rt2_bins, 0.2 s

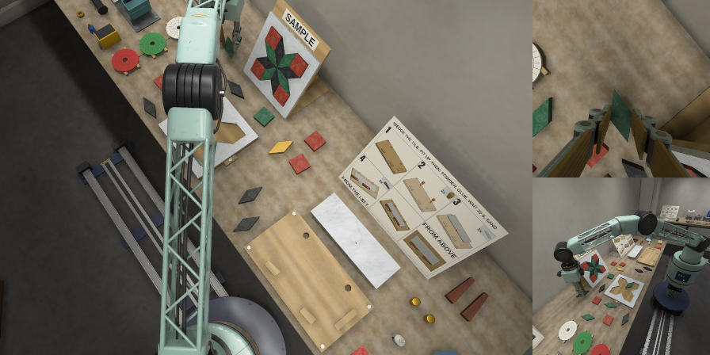R 848 -689 75, 0 0 -100, -77 -64 0, 37. Base. Camera 23 -239 1272, 27 -19 -94, -61 -79 -1

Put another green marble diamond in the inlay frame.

0 111 151 132 128 127 131 214 128 128 128
